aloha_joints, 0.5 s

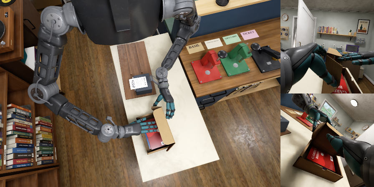R joints 43 37 -74 88 109 -38 -75, 461 -6 120, 5 36 -93, -1 93 36, 27, tips 55 104 75, 27 144 97, 4 148 108, -17 144 98. L joints -29 31 -32 120 -83 -37 140, 392 129 165, 69 -46 -55, -72 -48 -50, 96, tips 15 12 123, 22 -105 124, 4 -106 125, -13 -107 122. Torso joints 637. Camera 583 -9 1065, -34 4 -94, 18 98 -2
[-0.501, 0.546, -0.565, 2.093, -1.453, -0.644, 2.437, 1.00, 0.015, 0.012, 0.123, 0.022, -0.105, 0.124, 0.004, -0.106, 0.125, -0.013, -0.107, 0.122, 0.745, 0.637, -1.287, 1.533, 1.905, -0.661, -1.306, 0.28, 0.055, 0.104, 0.075, 0.027, 0.144, 0.097, 0.004, 0.148, 0.108, -0.017, 0.144, 0.098, 0.637]

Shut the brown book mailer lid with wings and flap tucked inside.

[-0.501, 0.547, -0.565, 2.092, -1.455, -0.644, 2.439, 1.00, 0.016, 0.011, 0.123, 0.021, -0.106, 0.124, 0.004, -0.106, 0.125, -0.013, -0.107, 0.122, 0.854, 0.528, -1.273, 1.306, 1.881, -0.721, -1.470, 0.28, 0.055, 0.104, 0.075, 0.026, 0.142, 0.099, 0.004, 0.153, 0.102, -0.017, 0.145, 0.098, 0.638]
